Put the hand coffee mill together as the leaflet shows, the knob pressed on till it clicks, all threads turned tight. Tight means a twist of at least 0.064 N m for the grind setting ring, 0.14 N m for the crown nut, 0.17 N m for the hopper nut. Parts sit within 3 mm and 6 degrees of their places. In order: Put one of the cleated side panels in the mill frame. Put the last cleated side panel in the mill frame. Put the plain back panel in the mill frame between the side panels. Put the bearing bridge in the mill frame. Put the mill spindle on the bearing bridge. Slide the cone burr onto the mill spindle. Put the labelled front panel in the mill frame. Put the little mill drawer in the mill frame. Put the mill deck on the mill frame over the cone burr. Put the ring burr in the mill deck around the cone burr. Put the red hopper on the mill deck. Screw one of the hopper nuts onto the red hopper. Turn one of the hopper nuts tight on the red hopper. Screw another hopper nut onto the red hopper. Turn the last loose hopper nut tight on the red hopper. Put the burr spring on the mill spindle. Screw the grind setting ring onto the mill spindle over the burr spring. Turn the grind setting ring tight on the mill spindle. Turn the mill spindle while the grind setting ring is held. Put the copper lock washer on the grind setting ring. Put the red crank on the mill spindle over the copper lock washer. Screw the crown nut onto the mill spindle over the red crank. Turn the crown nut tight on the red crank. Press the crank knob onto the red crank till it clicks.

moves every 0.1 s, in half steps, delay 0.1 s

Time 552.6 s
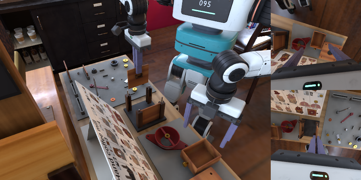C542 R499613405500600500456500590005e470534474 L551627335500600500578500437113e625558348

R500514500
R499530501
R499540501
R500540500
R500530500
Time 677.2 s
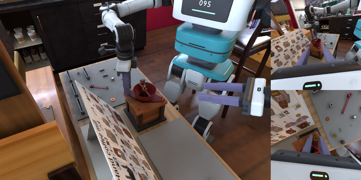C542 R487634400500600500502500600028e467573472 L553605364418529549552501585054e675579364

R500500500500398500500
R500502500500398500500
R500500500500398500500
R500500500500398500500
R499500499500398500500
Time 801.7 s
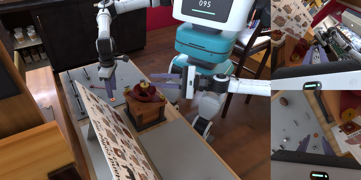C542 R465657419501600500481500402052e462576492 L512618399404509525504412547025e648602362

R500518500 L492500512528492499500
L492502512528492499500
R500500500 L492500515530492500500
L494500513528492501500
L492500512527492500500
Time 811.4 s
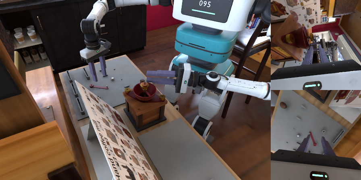C542 R448642435500600499435500424050e460570508 L508619405401500514500400500025e647618375

R432548551
R439544547500504500500
R453540533
R477534517499502501500
R492522506
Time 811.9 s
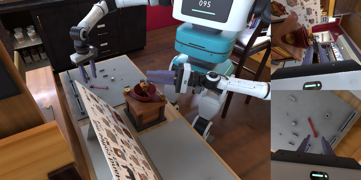C542 R432655447501600500432500426050e462573514 L508619405401500514500400500025e647618375

hold
hold
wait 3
R500500497
hold
hold
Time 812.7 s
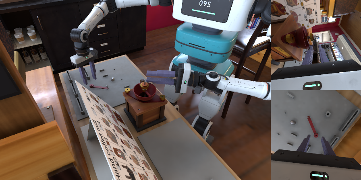C542 R431657447500600499432500427050e462573515 L508619405401500514500400500025e647618375

hold
R501510499501500501500
R504522498
R503532500
R500534500501500499500
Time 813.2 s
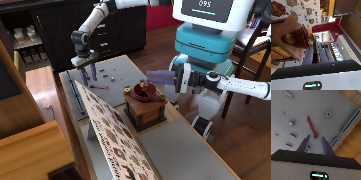C542 R432660447499600500432500427050e462574514 L508619405401500514500400500025e647618375

R500528500e500500492
R500518500e500500494
R500508500
hold
hold
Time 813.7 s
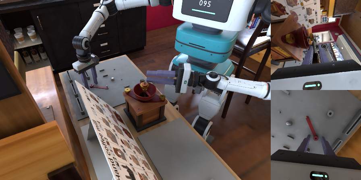C542 R432665447500600501432500427050e462576512 L508619405401500514500400500025e647618375

R500500500500500500460
R500500500500500500460
R500500500500500500460
R500500500500500500460
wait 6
R501484499500498500500
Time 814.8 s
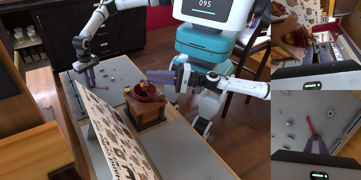C542 R432665447500600501432500427023e462576512 L508619405401500514500400500025e647618375

R504468496500496500500
R516462488500486500500
R530464479500474500500
R537464471500468500500
R541464470500464500500
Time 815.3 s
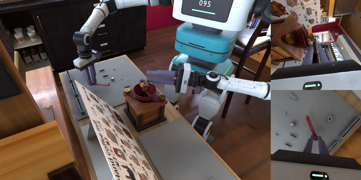C542 R435658444499600500441500419023e462574513 L508619405401500514500400500025e647618375

R541466470500462500500
R542466468501464499500
R542468468501464499500
R541468470499464499500
R541466470499464499500
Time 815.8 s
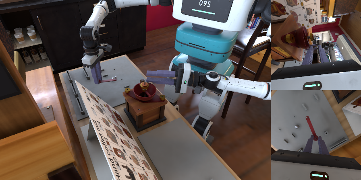C542 R447649436499600501472500404023e461571509 L508619405401500514500400500025e647618375

R541466470501464499500 L500500500
R542466468501464499500
R542466468500464500500
R541466470500464500500
R543468471500464500500e499484472
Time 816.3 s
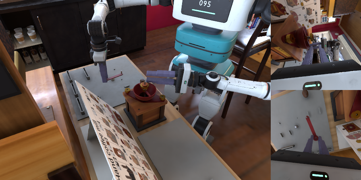C542 R458639427499600500507500400023e460569502 L508619405401500514500400500025e647618375

R541468470500464500500
R541466470501464499500
R542466468501464499500
R542468468500464500500
R544468470500464500500
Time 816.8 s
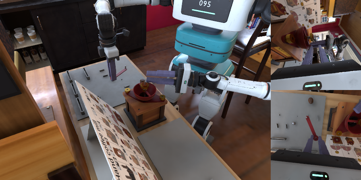C542 R470630419499600500541501409023e460566493 L508619405401500514500400500025e647618375

R541468470500464500500
R541470470501464499500
R541470470501464499500
R541470470499464499500
R541470470499464499500
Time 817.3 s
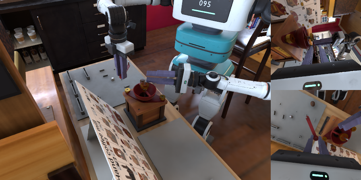C542 R482621410499600501570501429023e462563482 L508619405401500514500400500025e647618375

R541470470500464500500
R542468468500464500500
R542468468500464500500
R541470470500464500500
R541472470500464500500
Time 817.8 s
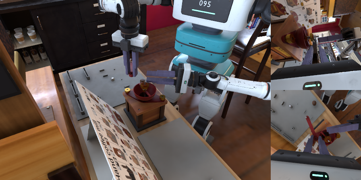C542 R493613402500600500590500457023e466559470 L508619405401500514500400500025e647618375

R541476470500464500500
R538482473500466500500
R533492476500472500500
R522506485500482500500
R512516492500490500500
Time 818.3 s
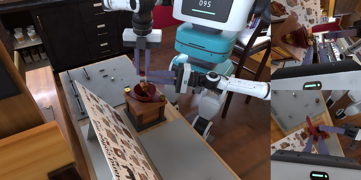C542 R504607394500600500599501489023e472556460 L508619405401500514500400500025e647618375

hold
hold
R499500499
hold
R500502500
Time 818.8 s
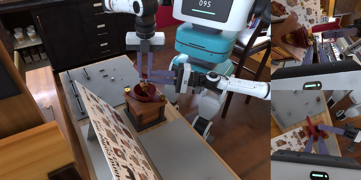C542 R505610393500600500600500493023e473557459 L508619405401500514500400500025e647618375

R500510500500498500500
R500520500
R500522500
R500522500
R500518500
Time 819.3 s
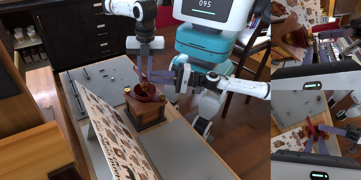C542 R505614393500600500600500494023e472558459 L508619405401500514500400500025e647618375

R500514500
hold
hold
R500500500
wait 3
R499500501
hold
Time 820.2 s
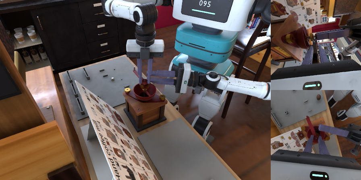C542 R505616393500600500600500494023e472560459 L508619405401500514500400500025e647618375

hold
hold
R500506500
R500510500
R500510500
R500508500
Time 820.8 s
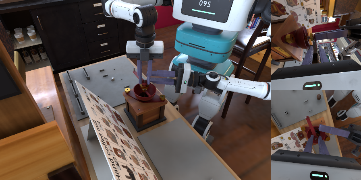C542 R505618393500600500600500494023e472561459 L508619405401500514500400500025e647618375

hold
hold
L486500501
L472500504
L465502503
L463502505
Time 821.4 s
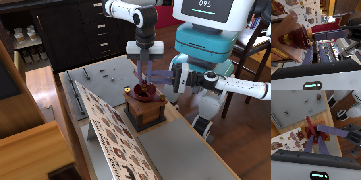C542 R505618393500600500600500494023e472561459 L505619406401499514501400500025e644619375

R500504500 L469500504
L476500503
L487500502
hold
L500500500
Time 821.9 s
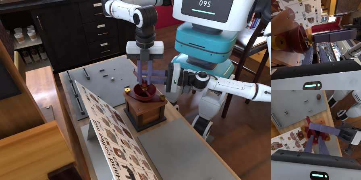C542 R505618393500600500600500494023e472561459 L498619407401499514501400500025e636619374

L500500500500500500495
hold
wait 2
L499500499500500500495
hold
L500500500500500500496
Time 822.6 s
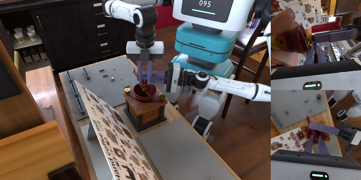C542 R505618393500600500600500494023e472561459 L498619407401499514501400500015e636619374

hold
L500502500500500500497
hold
L500500500500500500497
hold
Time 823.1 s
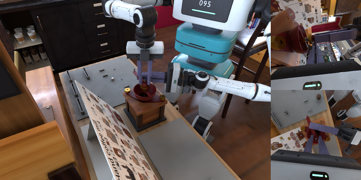C542 R505618393500600500600500494023e472561459 L498619407401499514501400500005e636619374

hold
hold
R500504500500498500510 L499502499
R500504500500498500508 L499502499501500499505
hold
hold
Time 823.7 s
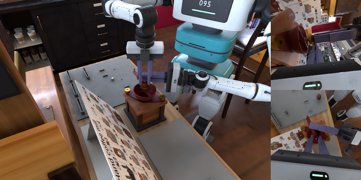C542 R505618393500600500600500494023e472561459 L498619407401500514500400500004e636619374

R500504500500500500500
hold
R497494500
R497478500
R493462510500502500500
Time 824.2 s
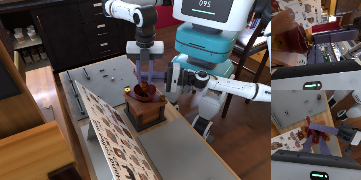C542 R505617393500600500600500494031e472561459 L497619407401500514500400500004e635619373

R482456529500506500500
R464464551500512500517
R451482575500516500500
R443496586500520500500e461496594
R441500589501520499500
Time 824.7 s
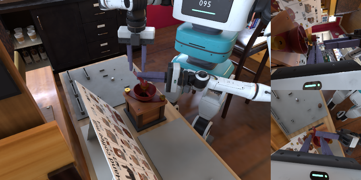C542 R496609407499600499599501484047e466557470 L497619407401500514500400500004e636619374

R443512586501518499500
R447536582501518499500
R451554575503518500500
R455566567501516501500
R456574563500514500500
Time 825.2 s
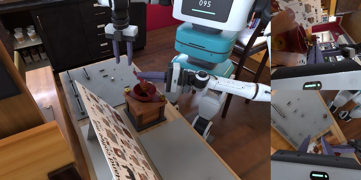C542 R482618429500600500594500467048e460561498 L497619407401500514500400500004e636619374

R456576563500514500500
R458576564500514500500
R458574564501514501500
R458574564501514501500
R458574561500514500500
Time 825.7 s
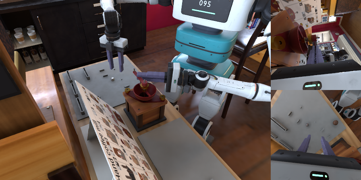C542 R470639447500600500589500454048e462567520 L497619407401500514500400500004e636619374

R459572560500512500500
R463566556500512500500
R474554541500510500500
R485540522
R493526507
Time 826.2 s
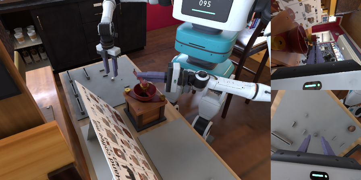C542 R461656461500600500584500445048e467569533 L497619407401500514500400500004e636619374

hold
hold
R501500499
hold
hold
R498500493500506500500
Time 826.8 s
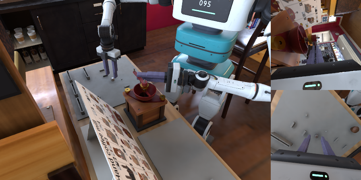C542 R460659461500600500584500445048e467569533 L497619407401500514500400500004e636619374

R494498486500514500500
R490498478500522500500
R489498471500528500500
R487496464500532500500e487502464
R484496461500536500500
